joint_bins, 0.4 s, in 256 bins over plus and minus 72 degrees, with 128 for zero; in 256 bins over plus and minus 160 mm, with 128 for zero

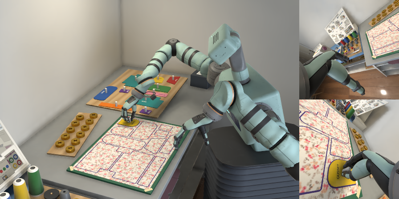R joints 106 83 -95 118 -128 49 -142, 568 -214 27, 1 0 -100, 92 39 1, 7, tips 13 28 105, 20 46 106, 6 47 105. L joints 0 96 63 122 135 -115 76, 418 374 256, 0 0 -100, -100 0 0, 81, tips 13 10 103, 18 -89 104, 3 -90 105. Torso joints 105. Base. Camera 683 1300 885, -13 -89 -44, -99 14 0

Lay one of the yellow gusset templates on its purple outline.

129 129 128 128 130 129 127 72 128 121 128 128 137 128 128 137 128 128 128 128 128 128 128 128 255 128 128 128 128 128 128 128 128 128 128 128 128 128
